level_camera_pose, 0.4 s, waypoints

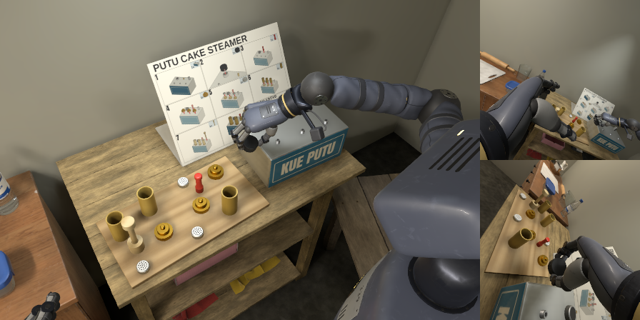R 38 702 683, -23 95 20, -95 -18 -24, 35, tips 15 21 124, 24 70 125, 6 71 125, -10 42 56, -22 41 51. L -160 459 147, 37 32 87, 89 16 -43, 96, tips 15 12 123, 21 -106 124, 4 -106 125, -13 -107 122, -28 -104 102. Camera 859, 1 75 66, 100 -2 0
R510676421477595520405482476035t500500500i500500500m500500500r500500500l500500500 L460615287537532587589516457096t500500500i500500500m500500500r500500500l500500500

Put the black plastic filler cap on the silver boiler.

R513673432480596521411491455020t501517496i499491498m500491497l501500500 L460615287537532587589515457096
